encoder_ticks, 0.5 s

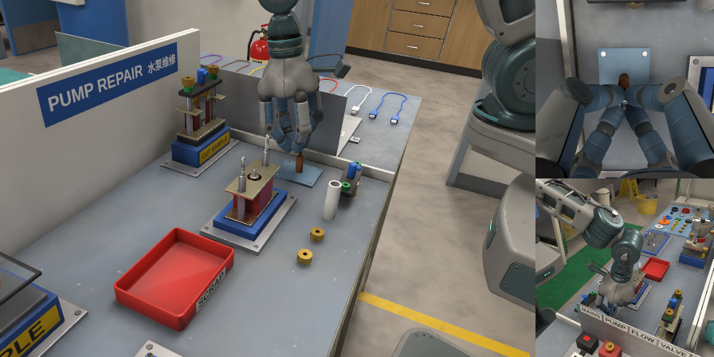R joints 15 -39 26 101 -6 64 -28, 528 115 68, -20 -4 -98, 53 84 -15, 7, tips 0 -13 157, 13 0 157, 0 12 158, -13 0 158. Torso joints 537. Camera 186 699 408, 47 -70 -54, -80 -60 7
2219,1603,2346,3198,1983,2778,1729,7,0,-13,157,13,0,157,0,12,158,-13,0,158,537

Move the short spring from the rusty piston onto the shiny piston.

2219,1602,2337,3198,1984,2786,1730,0,0,-4,153,1,-1,151,0,-1,151,0,-1,151,537
